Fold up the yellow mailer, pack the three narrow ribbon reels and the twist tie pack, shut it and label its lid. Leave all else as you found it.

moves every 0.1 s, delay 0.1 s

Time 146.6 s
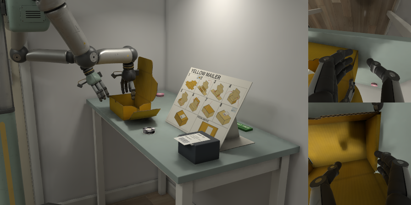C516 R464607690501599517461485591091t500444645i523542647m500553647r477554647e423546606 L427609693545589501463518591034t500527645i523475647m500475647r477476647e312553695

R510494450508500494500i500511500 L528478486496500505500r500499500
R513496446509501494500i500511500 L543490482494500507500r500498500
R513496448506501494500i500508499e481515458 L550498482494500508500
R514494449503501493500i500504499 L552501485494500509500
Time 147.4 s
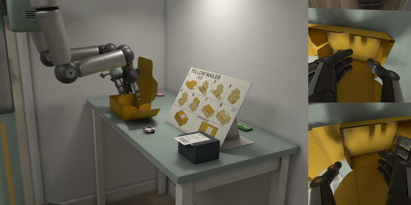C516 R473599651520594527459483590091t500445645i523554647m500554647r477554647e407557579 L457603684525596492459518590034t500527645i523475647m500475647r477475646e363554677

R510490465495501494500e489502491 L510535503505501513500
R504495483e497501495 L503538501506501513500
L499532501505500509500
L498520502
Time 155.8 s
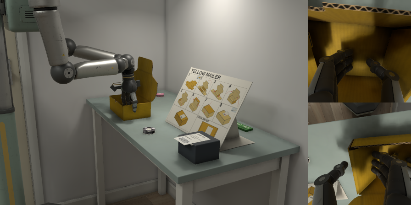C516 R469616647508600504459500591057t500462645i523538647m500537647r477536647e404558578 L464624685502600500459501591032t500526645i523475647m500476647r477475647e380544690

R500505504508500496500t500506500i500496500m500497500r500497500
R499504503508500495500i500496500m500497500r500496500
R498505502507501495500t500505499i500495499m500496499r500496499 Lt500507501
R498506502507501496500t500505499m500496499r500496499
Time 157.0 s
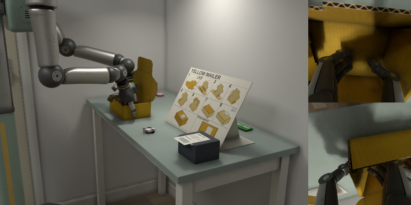C516 R469623648523593529460482590035t500474644i523529646m500527646r477526646e397559565 L464624685502600501459500591036t500529645i523473647m500475647r477475647e381544690

R500503500t500508498i500494499m500494499r500495499 Lt500488497i500506499m500506499r500505499
R500502499t500508498i500495500m500495499r500496500 Lt500492498r500503499
R500502499t500509498i500495500m500495500r500496500 Lt500506502i500499501m500497501r500495501
R500501499t500509498i500494499m500494499r500495499 Li500497502m500496502r500493502
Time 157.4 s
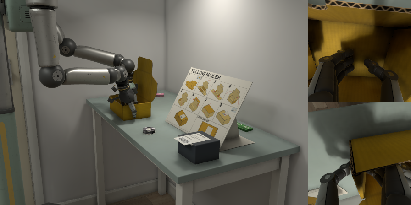C516 R470624647523593528460483590025t500479643i523523646m500522645r477521645e397558565 L464625685503600500459501591022t500518642i523477645m500479645r477480645e381544690

R500500498t500509498i500494499m500493499r500494499 Lm500495502r500492502
R500500498t500509498i500494499m500492499r500493499 Lt500508502i500498502r500493502
R501500497t500510497i500493499m500492498r500492498 Lt500507502m500496502
R501500497t500511496i500492498m500491497r500491497 Lt500507502r500495502
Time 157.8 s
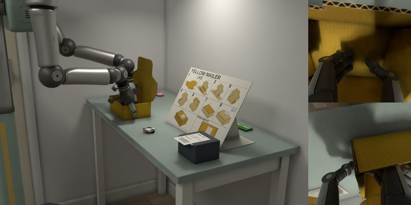C516 R470624646523593528460483590021t500482643i523522646m500521646r477520646e397558564 L464625685503600500459501591030t500523644i523474646m500476646r477476646e380544690

R501499497t500512496i500490498m500489497r500490497 Lr500495501
Rr500489497 Lt500506502m500497501r500495501
R501499497t500513495i500490497m500488496 Lt500506502
R501498497t500514495i500489497r500488496 Lt500507502i500501501
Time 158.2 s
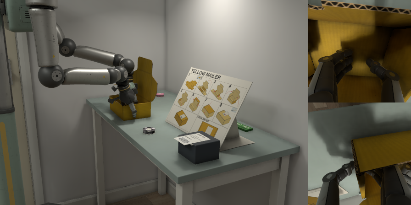C516 R470624646523593529459482590020t500482643i523522647m500521646r477520646e396558564 L464624685503600500459501591032t500525644i523474647m500475647r477474647e380544690

Rm500488496
Rt500515494m500487496r500487496 Lm500496501
Rt500517493i500487496m500486495r500486495 Lt500507502r500497501
R501498498i500488496m500486495r500486495
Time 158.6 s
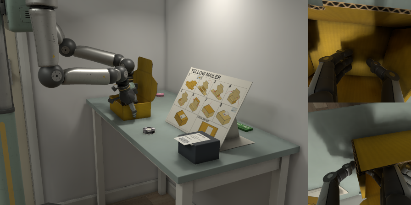C516 R470624646523593528460482590018t500484643i523520646m500519646r477518646e396558564 L464624685502600500459501591033t500526645i523474647m500475647r477474647e380544690

Rt500518492i500489496r500485495 Lt500507502r500498501
Rt500518492i500490497m500487496
Rt500519491r500486495 Lt500508501
Rt500519491i500492498m500488496r500486495 Lr500498501
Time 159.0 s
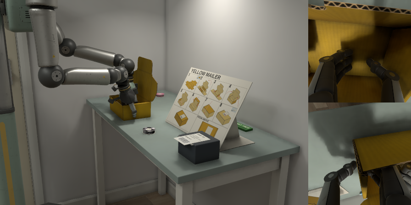C516 R471624646523593528460483590010t500486643i523514645m500514645r477514645e396558564 L464624685502600501459500591034t500526645i523475647m500475647r477474647e381544690

Rt500520490i500492498r500486495 Li500500501
Rt500520490m500489496r500486495
Rt500521489i500494498r500486494 Lt500505501m500497501
Rm500489496r500485494
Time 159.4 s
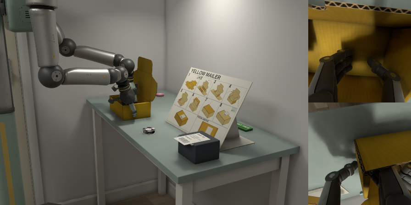C516 R471624645523593528460483590004t500489642i523510644m500511644r477512645e396558564 L464624685502600500459501591036t500529645i523476647m500475647r477475647e380544690

R499496501
Ri500494498 Lt500504502
R499496501
R499496501 Lt500503501i500499501
R499496501t500522489r500484493 Lt500502501
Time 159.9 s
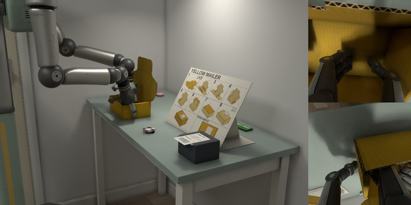C516 R471624645523593528460483590004t500488643i523509645m500510645r477511645e396558564 L464624685502600500459501591036t500529646i523475647m500475647r477475647e380544690

R499496501
Li500499500r500498500
R499496501 Lt500501500
hold
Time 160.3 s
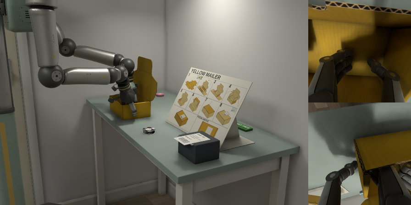C516 R471623645523593528460483590004t500489643i523509645m500510645r477511645e396558564 L464624685502600500459501591036t500528646i523475647m500475647r477474647e380544690

hold
R500500500t500523488m500488495r500483492 Li500499501m500498501r500499501
R500502500t500517491i500495498m500491496r500487494 Lt500500501
R499502500t500506498i500498500m500497499r500495499 Li500499501
R499502500t500499500i500501500m500501500r500501500 Lt500500501
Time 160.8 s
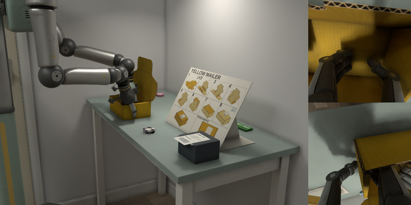C516 R471624645523593528459483590004t500489643i523509645m500510645r477511645e397558564 L464624685502600501459500591036t500528645i523475647m500474647r477474647e380544690

hold
Rt500499500i500501500m500501500r500501500 Lm500499501
Ri500501500m500501500r500501500 Lr500501501
Rt500497500i500503500m500503500r500503500 Lt500499500m500500501
